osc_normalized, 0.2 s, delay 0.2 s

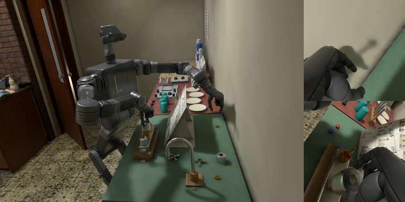R 240 -37 166, 0 -1 -100, -28 96 -1, 32, tips 15 14 124, 16 77 125, 6 45 63, -10 43 56, -22 42 51. L 585 213 203, 0 0 -100, -100 -4 0, 21, tips 15 -22 124, 15 -72 125, 6 -43 75, -10 -40 66, -21 -39 60. Base. Camera 978 -911 747, -57 74 -36, 81 57 -11

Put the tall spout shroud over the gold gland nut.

[-0.001, -0.002, 0.000, 0.000, 0.000, 0.000, 0.64, 0.000, 0.000, 0.000, 0.000, 0.000, 0.000, 0.000, 0.000, 0.000, 0.000, 0.000, 0.000, 0.000, 0.000, 0.000, 0.000, -0.002, 0.000, 0.000, 0.000, 0.000, 0.56, 0.000, 0.000, 0.000, 0.000, 0.000, 0.000, 0.000, 0.000, 0.000, 0.000, 0.000, 0.000, 0.000, 0.000, 0.000, 0.000, 0.000, 0.000]
